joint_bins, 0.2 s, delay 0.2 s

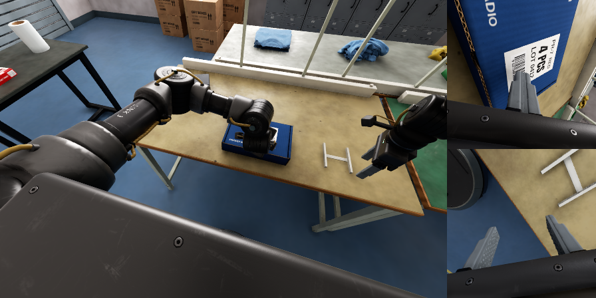R joints 117 45 -125 115 -68 11 -94, 476 -335 172, -1 0 -100, 94 -34 -1, 70. L joints 79 4 -98 100 -69 -53 70, 554 -38 82, 63 -21 -75, 71 -23 66, 0. Torso joints 718. Base. Head 17 56. Camera 119 20 622, 53 16 -83, 29 -96 0

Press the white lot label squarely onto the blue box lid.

128 127 128 127 128 128 128 163 163 133 117 142 136 156 143 107 128 128 128 128 128 128
